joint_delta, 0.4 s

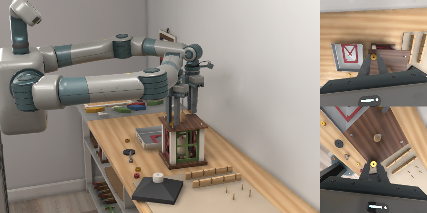R joints 95 22 -92 90 -85 91 -156, 641 -76 209, 0 0 -100, 69 -72 0, 22. L joints 97 7 -98 52 99 -88 54, 769 51 210, 1 1 -100, 18 -98 0, 23. Torso joints 733. Base. Camera 89 -1940 918, 25 92 -31, 97 -26 -1

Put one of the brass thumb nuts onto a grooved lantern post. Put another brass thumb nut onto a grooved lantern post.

R492499496500492493500478 L494501495501499509500478 B500500500
